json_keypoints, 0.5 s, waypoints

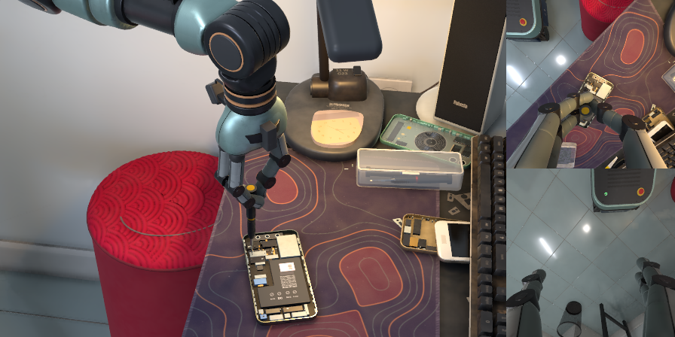R 433 -237 65, 0 0 -100, 0 100 0, 126, tips 0 -75 146, 12 74 147, -12 74 147. L 479 578 119, -3 5 -100, 3 100 5, 0, tips 0 5 145, 12 -5 146, -12 -4 146. Camera 1127 124 826, -63 44 -65, 58 81 -1
{"right": {"points": [432.8, -236.8, 184.5, 432.6, -310.0, 64.7, 432.6, -163.9, 64.4], "thumb": [0.0, -74.9, 145.6], "index": [11.5, 73.6, 146.7], "middle": [-11.5, 73.6, 146.7]}, "left": {"points": [483.0, 571.7, 239.1, 479.4, 588.1, 119.9, 478.8, 568.2, 118.8], "thumb": [0.0, 5.3, 144.7], "index": [11.5, -4.8, 145.9], "middle": [-11.5, -3.8, 145.9]}}

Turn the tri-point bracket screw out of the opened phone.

{"right": {"points": [432.7, -236.6, 184.6, 432.6, -309.8, 64.7, 432.6, -163.7, 64.5]}, "left": {"points": [481.7, 574.7, 237.7, 469.3, 585.8, 118.4, 480.5, 569.3, 117.4], "thumb": [0.0, 0.1, 142.6], "index": [11.5, -0.5, 144.1], "middle": [-11.5, -0.6, 144.5]}}
